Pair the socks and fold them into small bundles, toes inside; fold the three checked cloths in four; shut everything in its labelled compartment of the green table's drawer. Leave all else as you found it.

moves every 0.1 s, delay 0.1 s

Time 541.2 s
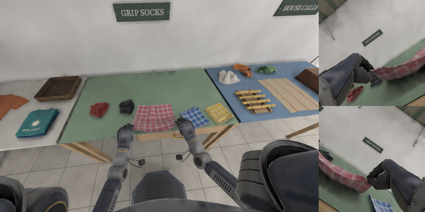C552 R527645332473560576481420557000t513542624i523552626m506551626r487547622l472549609e591614220 L459645323504560580499580440000t513448620i518442626m504449624r489454620l472449610e446618193

R499472509492500499500 L498471511492503499500
R498471508492499499500 L497472510492502499500
R498470508491499500500e439520489 L497471509491502498500
R499469508491499500500 L498469509491503498500
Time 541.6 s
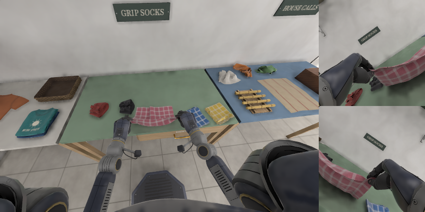C552 R527633336473569567480428566000t513542624i523552626m506551626r487547622l472549609e576618212 L458634328508569572498572431000t513448620i518442626m504449624r489454620l472449610e445621196

R500469508490499499500 L499469508491503498500
R500469507490499499500 L499469507490503498500
R501469506490500499500 L499469506490502498500
R500469505489500500500 L500468505490501498500
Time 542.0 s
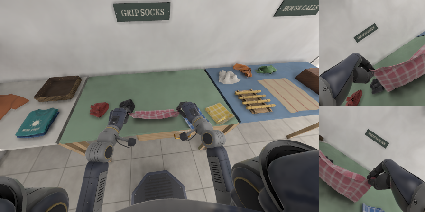C552 R527620339473578556479438576000t513542624i523552626m506551626r487547622l472549609e557627219 L458620331513578561497561421000t514448620i518442626m504449624r489454620l472449610e445627207

R501469504489499500500 L499468504490501498500
R501468504489499500500 L499468504489501498500
R499468503489499500500 L499468504489501498500
R499468503489499499500 L499469503489501498500
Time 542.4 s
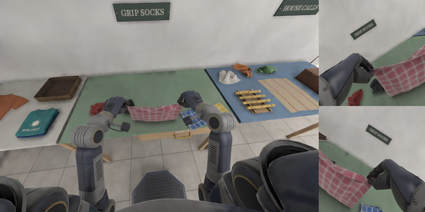C552 R527606341473586543479451584000t513542624i523552626m506551626r487547622l472549609e550634243 L458606333517586548498549413000t514448620i518442626m504449624r489454620l472449610e445634232

R500468502489498499500e491488579 L500469502489501498500
R500469501490498500500e494480574 L500469501490501498500
R501474500491499500500e495478560 L500473500492501498500
R500479499493499500500 L499479499493501498500
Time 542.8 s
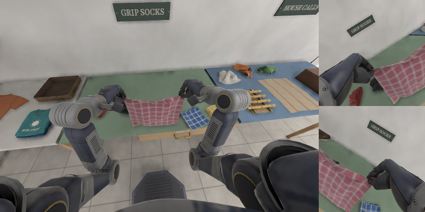C552 R527593341472591529477464590000t513542624i523552626m506551626r487547622l472549609e545629276 L458593334520592535498536407000t514448620i518442626m504449624r489454620l472449610e444629264

R500487498496500500500 L500487498
R499494498
L500499498499500500500
hold
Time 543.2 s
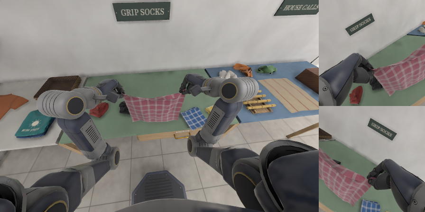C552 R527588341472593524477469592000t513542624i523552626m506551626r487547622l472549609e544623288 L458588333522593530498531405000t514448620i518442626m504449624r489454620l472449610e443624276

hold
hold
hold
hold
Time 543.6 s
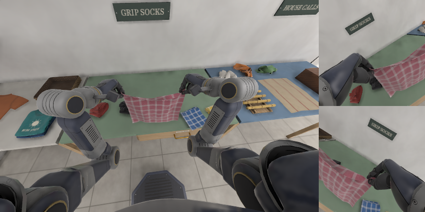C552 R527588341472593524477469592000t513542624i523552626m506551626r487547622l472549609e544623288 L458589333522593529498530405000t514448620i518442626m504449624r489454620l472449610e443623277

hold
hold
hold
hold
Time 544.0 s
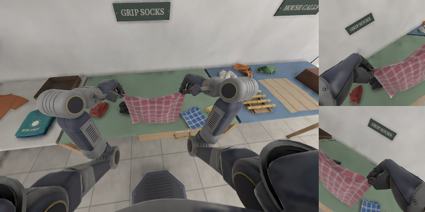C552 R527588341472593524477469592000t513542624i523552626m506551626r487547622l472549609e544623288 L458589333522593529498530405000t514448620i518442626m504449624r489454620l472449610e443623277

hold
hold
hold
hold
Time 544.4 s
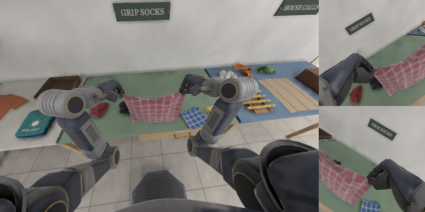C552 R527588341472593524477469592000t513542624i523552626m506551626r487547622l472549609e544623288 L458589333522593529498530405000t514448620i518442626m504449624r489454620l472449610e443623277

hold
hold
hold
hold
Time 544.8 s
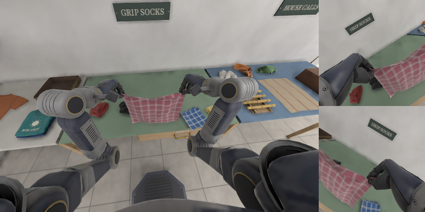C552 R527588341472593524477469592000t513542624i523552626m506551626r487547622l472549609e544623288 L458589333522593529498530405000t514448620i518442626m504449624r489454620l472449610e443623277

hold
hold
hold
hold
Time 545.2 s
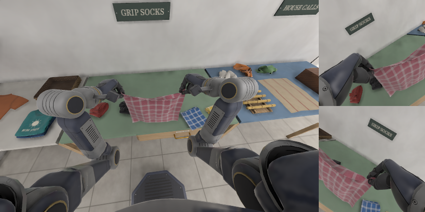C552 R527588341472593524477469592000t513542624i523552626m506551626r487547622l472549609e544623288 L458589333522593529498530405000t514448620i518442626m504449624r489454620l472449610e443623277

R501500492499500499500 L500500492
R501500485 L500500484
R502500478e514503495 L500501478499500500500
R502502474499499500500e534504492 L500502474498500500500e491502495
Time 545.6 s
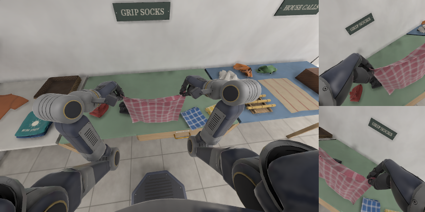C552 R527589337473593524477470592000t513542624i523552626m506551626r487547622l472549609e544623288 L458589329522593529498530405000t514448620i518442626m504449624r489454620l472449610e443624275

R502504475498499500500e538504491 L500503475e473501493
R502505478498500500500e530503491 L500504479498500501500e464501490
R500507484498500500500e516504489 L500507484e478502489
R500508489e504506486 L500509488498501500500e495506486
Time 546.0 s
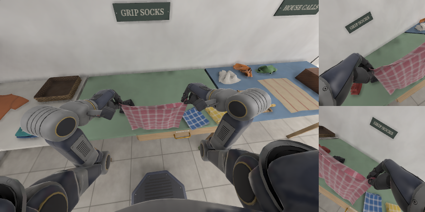C552 R528591327473594522477471593000t513542624i523552626m506551626r487547622l472549609e558625284 L457591320521594527498528404000t514448620i518442626m504449624r489454620l472449610e434625272

R501512491 L501512491
R501515492 L501515493
R501518494 L501517494
R501519496 L500519496
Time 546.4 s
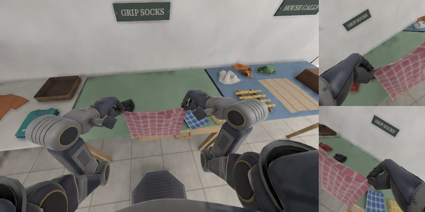C552 R528597324473594521476472593000t513542624i523552626m506551626r487547622l472549609e558630274 L458597316521594526497527404000t514448620i518442626m504449624r489454620l472449610e434629263

R500518498 L500518498501500500500
R499516501501500500500 L499517501502500500500
R499516508502500500500 L498516508502499501500
R499515514503500500500 L498515514502499501500
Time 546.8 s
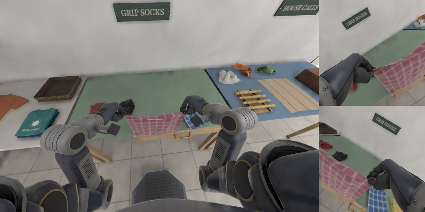C552 R528605325473594522476471593000t513542624i523552626m506551626r487547622l472549609e553634259 L458605317521594527497528404000t514448620i518442626m504449624r489454620l472449610e440633247

R498514520503501500500 L498514520503500501500
R497514525503501500500 L497514525503500501500
R496514528503500499500 L497514528503499501500
R496514529503500500500 L497514529503499500500
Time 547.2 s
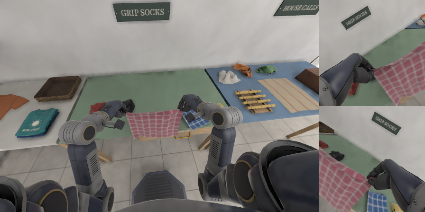C552 R527611335473593526477468592000t513542624i523552626m506551626r487547622l472549609e551634252 L457611327520593530497532405000t514448620i518442626m504449624r489454620l472449610e442634241

R496514529504501500500 L496514529503500500500
R497514528504501500500 L496514528504500501500
R497515526503501500500 L496515526
R497516523503501500500 L497516523503499501500
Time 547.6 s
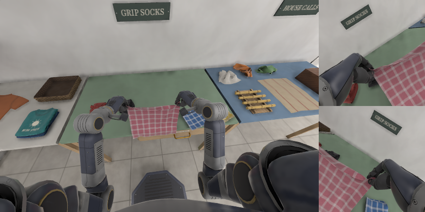C552 R526618348474592530477464590000t513542624i523552626m506551626r487547622l472549609e552634254 L455618340519592534497535407000t514448620i518442626m504449624r489454620l472449610e442634242

R497518521503500500500 L498518521503499501500
R498520520502500500500 L498520519
R498521519502501499500 L498521519502500501500
R498521518503501499500 L498521519503499501500
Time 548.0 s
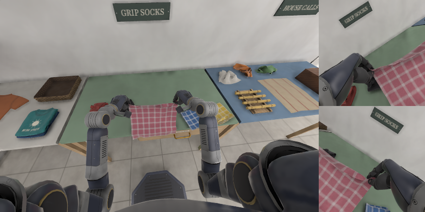C552 R525627358474591532477462589000t513542624i523552626m506551626r487547622l472549609e552634255 L454627350518591537497538407000t514448620i518442626m504449624r489454620l472449610e442634243

R498521518 L498521518
R498521518502501500500 L498521517502500501500
R497519518 L498519518502500501500
R497517518502500500500 L498517518502499501500
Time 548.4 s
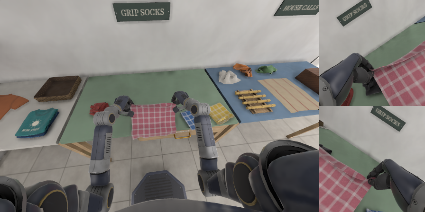C552 R524636366476590535478459589000t513542624i523552626m506551626r487547622l472549609e552634256 L453636358516590540497541409000t514448620i518442626m504449624r489454620l472449610e441634244

R498514518502500500500 L497514518
R498512518 L497512518
R498511518 L498511519
R498511519 L498511519
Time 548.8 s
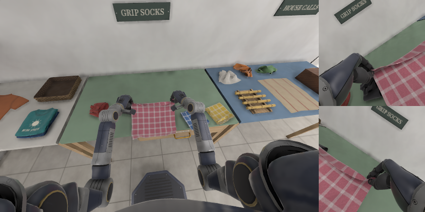C552 R523643375476590537477458588000t513542624i523552626m506551626r487547622l472549609e553633260 L452643367515590541498542409000t514448620i518442626m504449624r489454620l472449610e440633248

R498511519 L498511518
R498510518 L498510518
R497508518 L498508518
R497507518 L497507518
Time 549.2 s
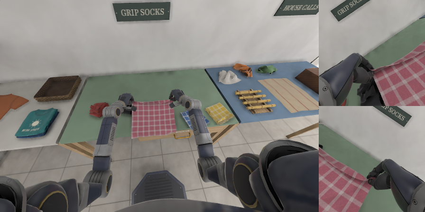C552 R522648384476590537477458588000t513542624i523552626m506551626r487547622l472549609e554632267 L451648376515590541498542409000t514448620i518442626m504449623r489454620l472449610e438632255

R498507518 L497507518
R499506516 L498506517
R499503513 L499503513
R499501509 L499501509
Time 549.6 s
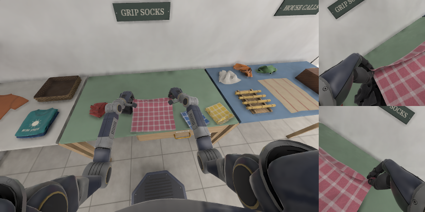C552 R521651391476590536477458588000t513542624i523552626m506551626r487547622l472549609e555630274 L450651384515590541498542409000t514448620i518442626m504449624r489454620l472449610e436629262

R499500504 L499500504
hold
hold
hold
hold
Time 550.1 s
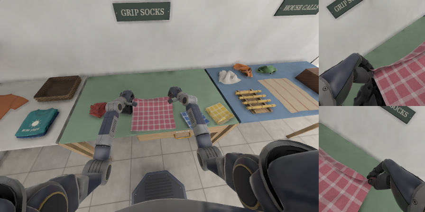C552 R520651394476590537477458588000t513542624i523552626m506551626r487547622l472549609e555629277 L450651386515590541498542409000t514448620i518442626m504449624r489454620l472449610e435629264

hold
R501499499
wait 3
R499495494500501500500 L501495496500501500500
R499491490 L501491494
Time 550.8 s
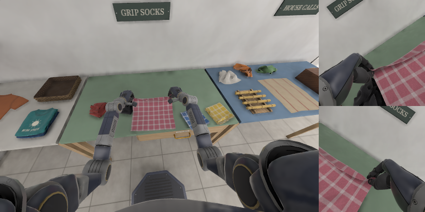C552 R521651394476590537478458588000t513542624i523552626m506551626r487547622l472549609e555629277 L450651386515590541498542409000t514448620i518442626m504449623r489454620l472449610e435629264

R499487485501502500500 L500487491501502500500
R499485482501503500500 L500486488501503500500
R498487479 L501486487501503500500
R498489479501502500500 L501488486501502500500
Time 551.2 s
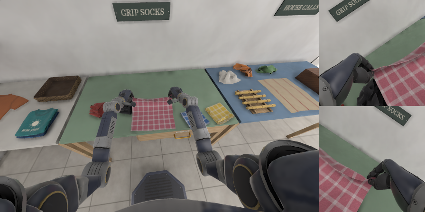C552 R520646388477589538480457588000t513542624i523552626m506551626r487547622l472549609e554631271 L450647382516590541495543410000t514448620i518442626m504449623r489454620l472449610e435629262

R499491479501503500500 L501492485500502500500
R500494479501503500500 L501494484500503500500
R500497478501502500500 L501497482502502500500
R500499477502501500500 L501499481503501500500
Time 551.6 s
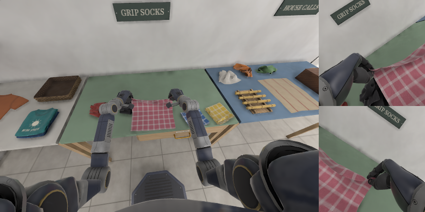C552 R520643379478589540484456588000t513542624i523552626m506551626r487547622l472549609e552633263 L451643376518589541492543410000t514448620i518442626m504449623r489454620l472449610e436631257

R501502477503500500500 L501502479503501500500
R502505477504500500500 L501504477503500500500
R502506477504501500500 L501506476504500500500
R501507476504501500500 L501507475504500500500
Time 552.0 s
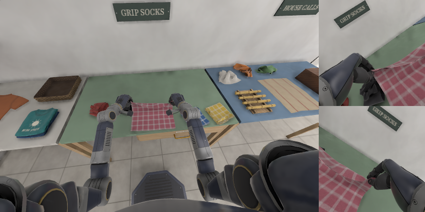C552 R520644369479587544484452586000t513542624i523552626m506551626r487547622l472549609e551634251 L451644367518587545491547412000t514448620i518442626m504449623r489454620l472449610e439633247

R501508477504500500500 L501508476504500501500
R502509478504500501500 L501509478504499501500
R501510479505500501500 L501510479505500500500
R501511480506500500500 L501511479506500500500
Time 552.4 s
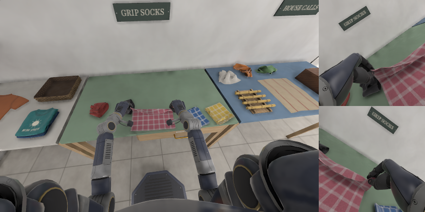C552 R521647360479584550486447583000t513542624i523552626m506551626r487547622l472549609e550633238 L451647358517584551491553415000t514448620i518442626m504449623r489454620l472449610e445634235

R501513480506501500500 L500512480507499500500
R501515481506501500500 L500514481507499500500
R501516482506501500500 L501516482506500501500
R501516483506501500500 L501516483506500501500
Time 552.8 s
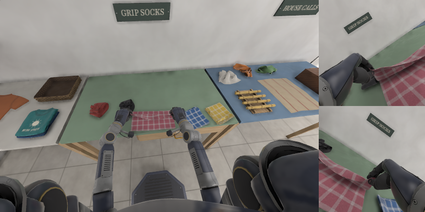C552 R521653352479579558486439578000t513542624i523552626m506551626r487547622l472549609e550630226 L451653349517579559492561421000t514448620i518442626m504449623r489454620l472449610e451632223

R501513486505501500500 L500514487505500500500
R502510490504500500500 L499510491504499500500
L500505495
hold
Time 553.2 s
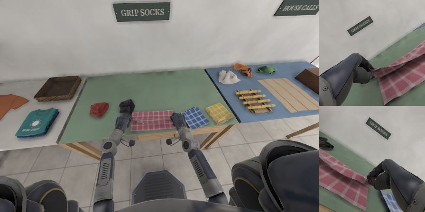C552 R522658346480574564487434574000t513542624i523552626m506551626r487547622l472549609e559628222 L451658344516574565493566426000t514448620i518442626m504449623r489454620l472449610e454631217

R500500500
L500499499
hold
hold
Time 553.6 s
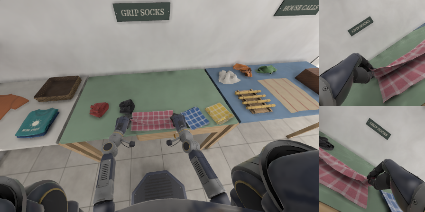C552 R522659346480574564487433573000t513542624i523552626m506551626r487547622l472549609e559628222 L451659344516574565493567426000t514448620i518442626m504449623r489454620l472449610e454630217

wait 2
R500501496501500500500 L500501497501500500500
R500503494502501500500 L500504494502500500500
R501506492503501500500e514497499 L500506492503500500500
R501508491503500500500 L500507491503500500500
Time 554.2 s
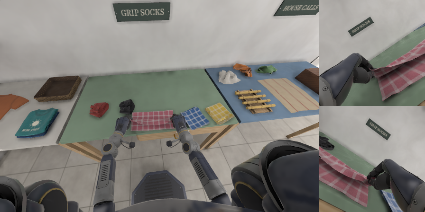C552 R522659345480573565487432573000t513542624i523552626m506551626r487547622l472549609e560627221 L451660343515573566493567427000t514448620i518442626m504449623r489454620l472449610e455630216

R501509490503500501500 L500508490503500500500
R501509490504501501500 L500509489504500500500
R500508490504500500500 L499508489504499500500
R500508490503500500500 L500508490503499500500
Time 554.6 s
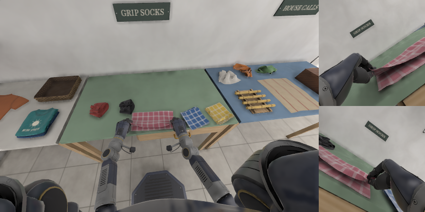C552 R522663342480570569488429569000t513542624i523552626m506551626r487547622l472549609e567626221 L451663339515570570493571430000t514449620i517442626m504450623r489454620l472449610e458629214

R501506492503500500500 L500506492503500500500
R500504494502500500500 L500505494502500500500
R500502496
hold
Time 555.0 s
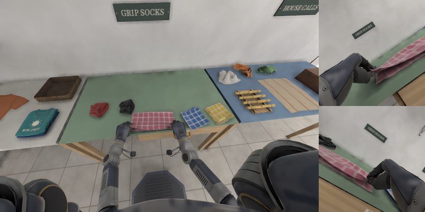C552 R522666339480567572488426566000t513542624i523552626m506551626r487547622l472549609e570625221 L451666336515567573493574433000t514449620i517442626m504450623r489454620l472449610e461628213

hold
hold
hold
R500499500499500500500 L500499499499500501500
R500498500497500499500t505526488i497484493m499493496r500503500l499503501 L500498499497500501500t504487493i502517493m500501499r499497500l499497500
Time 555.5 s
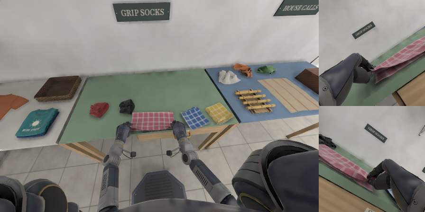C552 R522666338480567571488426566000t513542624i523552626m506551626r487547622l472549609e571625221 L451666336515567573493574433000t514449620i517442626m504450623r489454620l472449610e461628213

R500497499496500499500t503506496i498499498m498505498r500511501l498511501 L500497499496500500500t502506501i503504498m500492501r499489501l499489501
R500497498496500499500t502486500i499513499m499513499r500520501l499518501 L499497499496500500500t501523504i502492499m500484502r499479502l499482500
R500498498496500499500t502480501i497516500m500517500r500515500l501516500 L500497498496500500500t501528505i502488500m500485502r500483501l501487500
R500497498496500500500t502478501i498517499m500514500r501507499l501510499 L500498498496500500500t501529504i501488499m500487502
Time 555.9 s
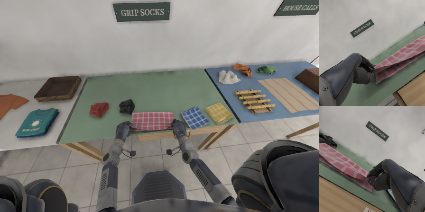C552 R522666338481571568487430570000t513542623i523555625m504557625r487558622l471559610e568625219 L451666335514571569493570429000t514453620i520440626m504445623r487443621l471438610e460628212

R500498498496500500500t500490501i498509500m500507500r500506499l501506499 L500498498496500501500t500512501i501494500m500491501r500493500l501494499
R501498498496500499500t500498500i499503500l501505499 L500498498496500501500t500502500i500499500m500495501
R500498497496500499500 L500498497496500500500m500498500
R500498497496500499500 L500498497496500500500l500499500
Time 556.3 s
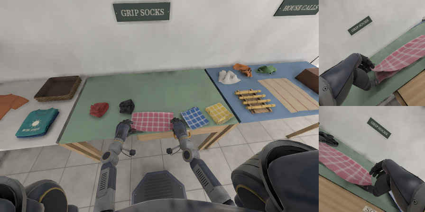C552 R522665337481575563487434574033t515523624i521570625m504570625r488569621l472571609e565624216 L451665335513575564492566425034t515478625i521429625m504430625r487430622l473428609e458627210

R500499497496500499500 L500498497496500500500
R500498497496500499500 L499499497496500501500
R501498497497500500500 L499499496496500501500
R501499496498500500500 L499499495
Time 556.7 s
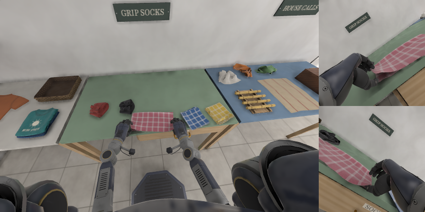C552 R522665336483579558486439578031t515524624i521570625m504570625r487570621l473573609e558624213 L451665333513579559492561421032t515477625i521430625m504430625r487429622l473427609e456627209

R501500495 L500500494499500500500
R501500494499500500500 L500500492
R501499492 L499499490
R501499492 L499499490
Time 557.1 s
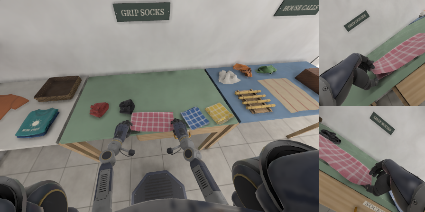C552 R523665334483581556486441580031t515524624i521570625m504570625r487570621l473573609e556623212 L450665331513581557492559419032t515477625i521430625m504430625r487429622l473427609e457626207

hold
R501500498 L500500498
hold
hold
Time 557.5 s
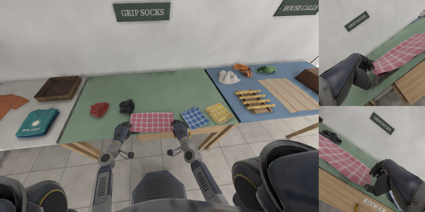C552 R523665332483581556486441580031t515524624i521570625m504570625r487570621l473573609e557622210 L450665328513581558492559419032t515477625i521430625m504430625r487429622l473427609e458625206

R500501497502500500500
R500502494503499500500 L499500499
R500503492504498500500 L497500499
R500503492506498501500e535496508 L496500499
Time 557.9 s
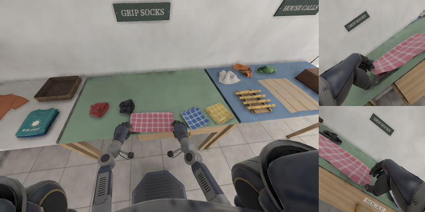C552 R523665331482580558485440578031t515524624i521570625m504570625r487570621l473573609e562621210 L450665328513581558492559419032t515477625i521430625m504430625r487429622l473427609e458625205

R500505493506498501500e534496511 L496501499
R500506496507498500500 L495501498
R499508498507499500500 L494500498
R497510499507500500500 L494500498
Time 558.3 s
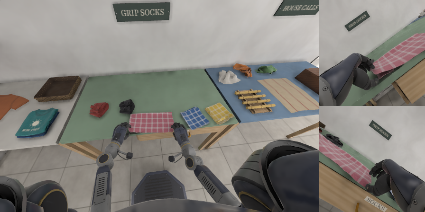C552 R523667329480574565483432572031t515524624i521570625m504570625r487570621l473573609e575620215 L448665328513581558492559420032t515477625i521430625m504430625r487429622l473427609e458625206

R497510499507501500500 L494500498
R497508499507501500500 L494501497
R498505500506501500500 L494500497
R497503502505500500500 L493499497
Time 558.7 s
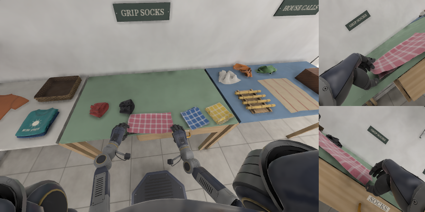C552 R522671329480566572484425564031t515524624i521570625m504570625r487570621l473573609e577621219 L445665327513581558492559420032t515477625i521430625m504430625r487429622l473427609e458625206

R498502504505499501500 L493498497
R498500506504499501500 L493498497
R498500507503499501500 L494499498
R499500505 L496499498
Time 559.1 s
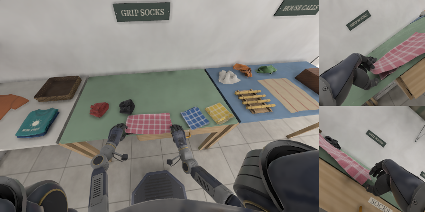C552 R521671331479561577484421559031t515524624i521570625m504570625r487570621l473573609e577623223 L442665326513581558492559419032t515477625i521430625m504430625r487429622l473427609e459625206

R500500502501500500500 L498499498
L499499499
hold
hold
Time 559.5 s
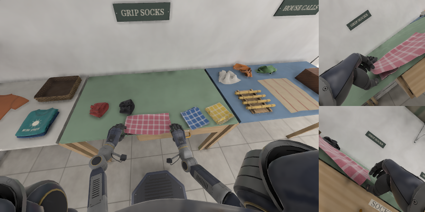C552 R521672332478559578484419557031t515524624i521570625m504570625r487570621l473573609e576624224 L441665326513581558492559419032t515477625i521430625m504430625r487429622l473427609e459625206

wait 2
R501501499501500501500t500494500i500507500m500506500r500507500l500506500
R502503497502499501500t500489500i500511500m500511500r500512500l500511500
R502504497503499500500i500510500
R502504497503499500500
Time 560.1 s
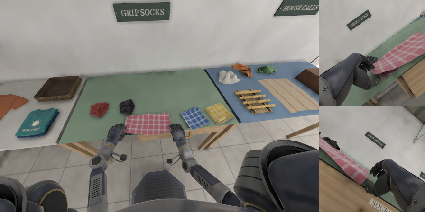C552 R521672332477558578485418556042t515519624i521576625m504576625r487576622l473579609e577624225 L441665326513581558492559419032t515477625i521430625m504430625r487429622l473427609e459626206

R501503497503499501500
R501503497502499501500t500499500
R501503497502500501500
R500503497502500501500
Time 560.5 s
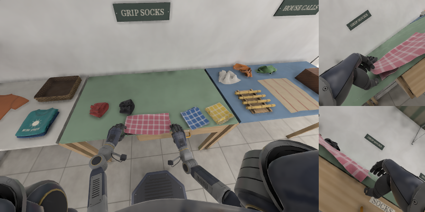C552 R522674331476554580484416552053t515513624i521581625m504581625r487582621l473584609e577625226 L441665326513581558492559419032t515477625i521430625m504430625r487429622l473427609e459626206

R500502497503499501500
R500502498
R499502498502499500500
R498501498
